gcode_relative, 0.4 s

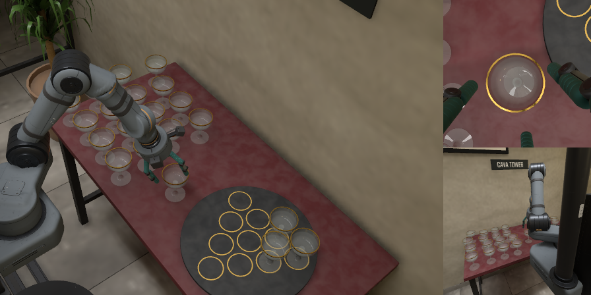R 533 -49 158, 35 -2 -94, 46 -87 18, 99. Base. Camera -74 -862 1416, 48 46 -75, 76 -65 8

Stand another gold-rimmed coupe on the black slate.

G91 G1 X4.9 Y0.0 Z-11.9 A0.0 B0.0 C0.0 S102.0
